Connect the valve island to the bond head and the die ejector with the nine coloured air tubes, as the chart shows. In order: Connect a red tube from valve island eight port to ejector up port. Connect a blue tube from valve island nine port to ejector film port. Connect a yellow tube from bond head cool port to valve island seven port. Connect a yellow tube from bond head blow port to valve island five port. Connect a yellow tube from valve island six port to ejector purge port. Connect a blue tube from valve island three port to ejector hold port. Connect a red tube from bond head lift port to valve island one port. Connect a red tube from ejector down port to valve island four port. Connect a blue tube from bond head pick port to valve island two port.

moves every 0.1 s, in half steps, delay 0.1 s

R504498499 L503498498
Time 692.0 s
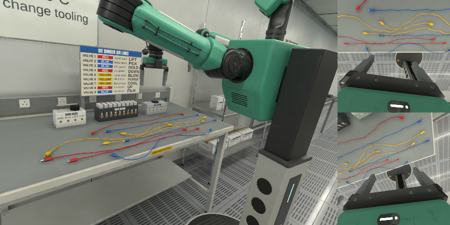C517 R546519555500600500587500550110e631478589 L484538482500600499587501550110e463473392

B500503501
B501511504
B501522508
B501533512
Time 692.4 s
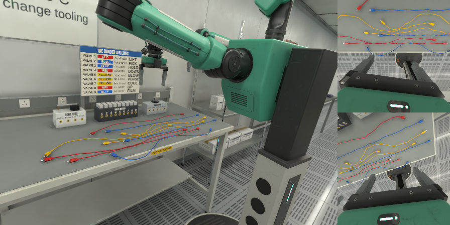C517 R542519553499600500586501551110e625478587 L480537479499600499586501551110e460473388

L493502493 B501543516
B502551519
B502557521
B502561522
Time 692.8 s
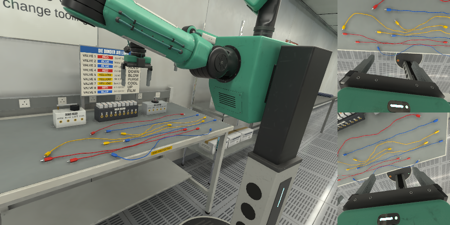C517 R520519540500600500584500555110e607478580 L462538464500600499584501555110e449473375

B502563523
R503498498 B502562523
B502559522
B501555520
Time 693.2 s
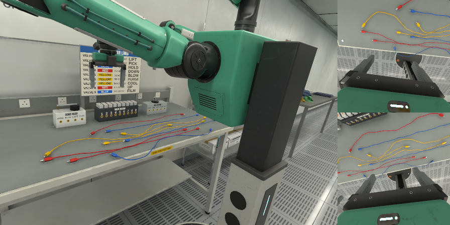C517 R490519520500600500580500560110e574478567 L437538440500600499580500560110e431473351

B501549518
B502541515
B502531512
B501521508
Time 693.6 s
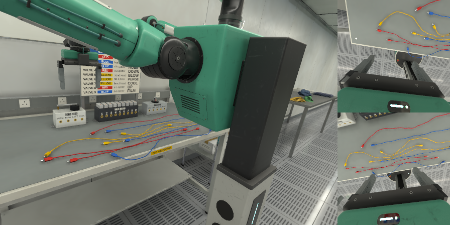C517 R469519504500600500576500564110e550478554 L421538422500600499577500564110e418473332

B500510504
hold
hold
hold
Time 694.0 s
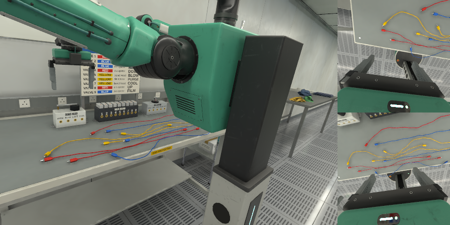C517 R466519502500600500576500565110e543478551 L418537418500600499576501565110e415472326

hold
hold
hold
hold
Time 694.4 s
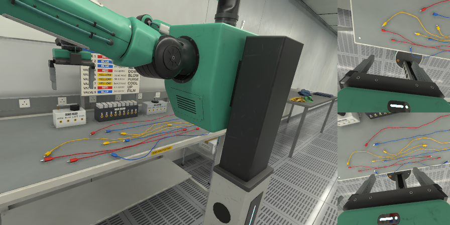C517 R465519501500600500576500565110e543478551 L417538418500600499576500565110e415473326

hold
hold
E499500
E486497
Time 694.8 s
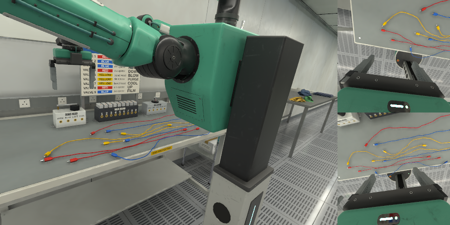C517 R466519501500600500576500565110e543478551 L418538418500600499576501565110e415473326

E459491
E430484
E414481
E421482
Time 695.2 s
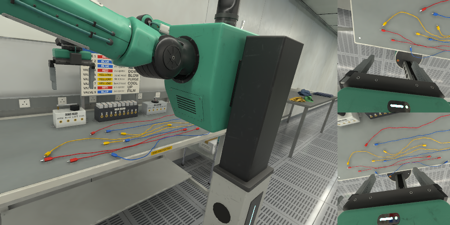C517 R465519501500600500576500565110e543478551 L418538418500600499576501565110e415473326

E447488
hold
hold
hold
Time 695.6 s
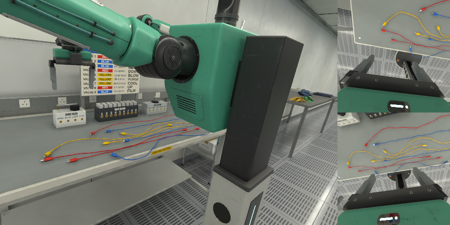C517 R465519501500600500576500565110e543478551 L418538418500600499576501565110e415473326

hold
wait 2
R516512521502514501460 L502506486502484501460
R530528544505530504460 L502514470503470503460
R536532550505532504460 L502518470505468504460e504592464
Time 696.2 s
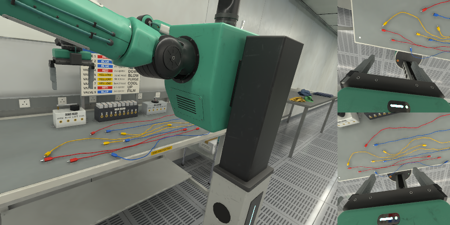C517 R466520503500600500578500562099e544479552 L418538417500600499573501569097e415476325

R532528543503526503460 L502522476503474505460e513534472
R529526540504520501463 L498526477502480504465e524468481
R529524540504518501500 L498526477500482503500
R527524539502518501500 L501526477500482503500
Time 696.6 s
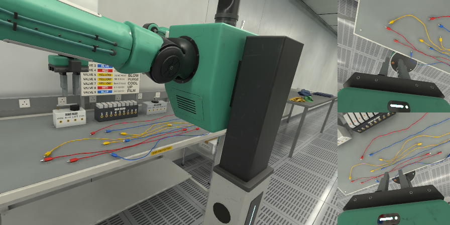C517 R472527513498600504589500545022e554482556 L417543412497600502558500582022e418483318

R532530549503522503500 L499536489502476504500
R547546572506532502500 L494558513503466505500
R556554585507538501500 L491570535503462505500
R548548576506534500500 L492558543500466506500e446696541
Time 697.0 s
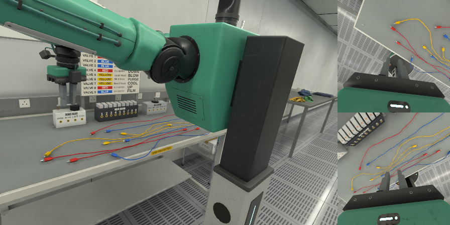C517 R480535524497600507596501528022e565486560 L416553411494600502541500591022e419481318

R539538559506528500500 L495540543500472506500e464694548
R537532552504526501500 L498530543500474506500e475656557
R546540563504530501500 L498536551500470506500
R560554583507538501500e560522507 L497542571499462507500e476628598
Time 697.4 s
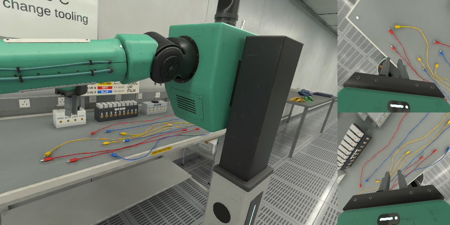C517 R489545540499599511600500502022e580492563 L414564421489599501515500599022e410525331

R566564599508544499500e563522504 L495546585499456507500e473592611
R566566601510546498500 L494544590499454510500e472554610
R567564597508546497500 L494542587499454510500e473532608
R568562595508546497500 L492540586499452510500e474516607
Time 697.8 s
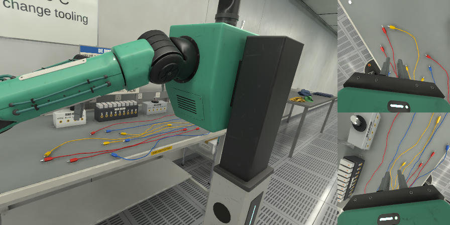C517 R503559561505599516595500470022e593497564 L412574439484599496482501598022e404539355

R567562594508546497500 L492540586498452509500e476506608
R567564594508544497500 L494538587498454509500e480496609
R567564597508544497500 L494536587499454507500e484488608
R566562596507546495500 L494536587498454506500e496498610
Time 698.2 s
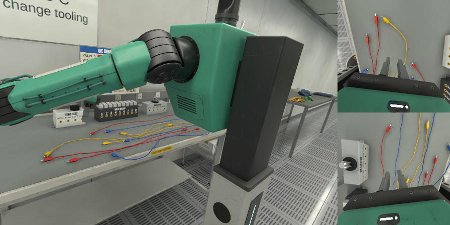C517 R517574582514597518579500439022e601503563 L411584459480597488449501586022e399539378

R567564591505546494500 L494540584496454507500e510518608
R565566590507546495500 L495542583496454507500
R562568585508544494500 L497542574496452505500
R557566578507544492500 L498540561496452505500
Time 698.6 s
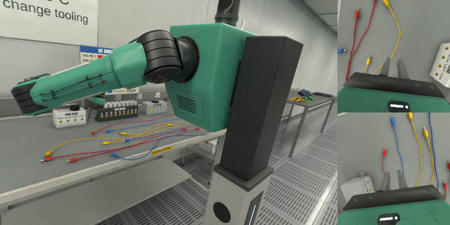C517 R531588603524596515553500415022e601509563 L409593477482596477422500563022e403544400

R543560558504544493500 L499538541495454503500
R527550533504544493500 L502536523495458503500
R512530513504532495500 L502526507497470503500
R502510501 L501510498499486502500
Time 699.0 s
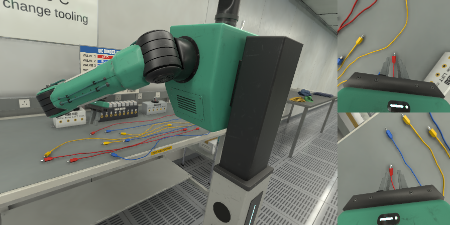C517 R540601615533594507523499403022e594516563 L409601486489594468406500534022e408549411

hold
hold
hold
hold
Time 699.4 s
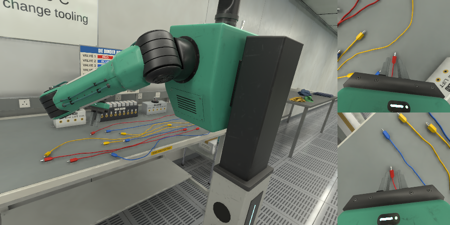C517 R540602615533594507521500402022e594516563 L409602486489594467405500531022e409549411

hold
R498496496 L498498496
hold
hold
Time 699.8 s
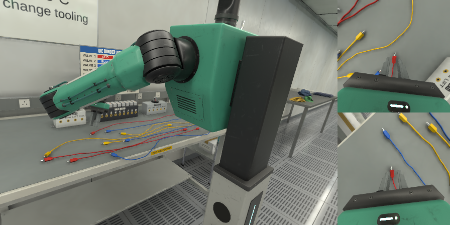C517 R539602615533594507521500402022e594516563 L409602486489594467405500531022e409549411

R500496497
hold
R500500500 L500502497
R498514506499504504500 L498520499502498501500
R494528510497506510500 L496536502
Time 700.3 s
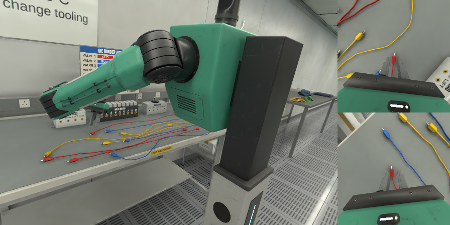C517 R539603616532595507520500402022e593517563 L409603486489594468405500531022e409550411

R495532506498504511500 L497540500500496500500e508508509
R497528500499504510500 L500532500
R500520497499502507500 L501524498
R500512494500500503500 L500518497
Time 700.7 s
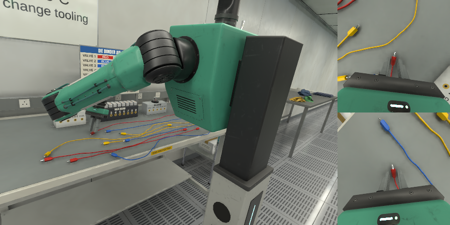C517 R538610617525597504517500402022e593520562 L409611486490594467404500529022e410552411

R502506483503500497500
R504500474501500493500 L500502497
R506496471502500489500
R505496473503500487500
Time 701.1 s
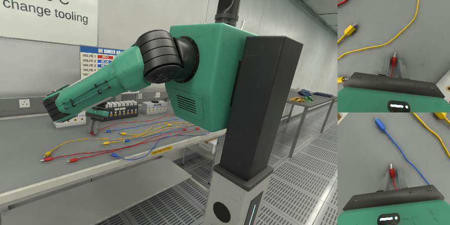C517 R539611613530595505517500402022e593520562 L409612486490594467404500529022e411552411

R503496481
hold
hold
hold
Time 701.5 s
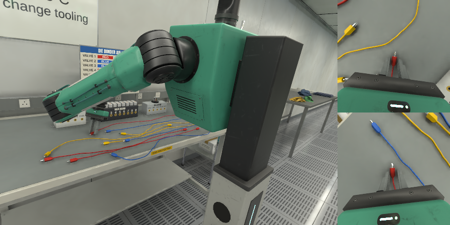C517 R539611611533594506517500402022e593520562 L409612486490594467404500529022e411552411

hold
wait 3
R506498500
R510498501
hold
